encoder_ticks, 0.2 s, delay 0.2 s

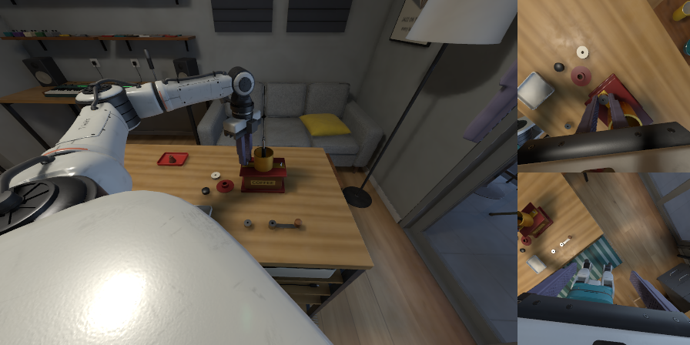R joints 153 10 -115 75 -29 100 -124, 370 -40 435, 0 0 -100, 0 -100 0, 128. L joints 94 76 -90 94 91 -94 121, 433 462 121, 0 0 -100, 98 21 0, 24. Torso joints 390. Base. Head 47 42. Camera 127 61 506, 51 54 -67, 73 -68 0
3786,2162,739,2904,1716,3185,639,128,3113,2913,1026,3121,3086,980,3421,24,390,0,0,2048,2583,2525

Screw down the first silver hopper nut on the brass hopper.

3786,2163,739,2904,1716,3184,639,128,3116,2914,1022,3125,3084,982,2791,0,390,0,0,2048,2583,2525
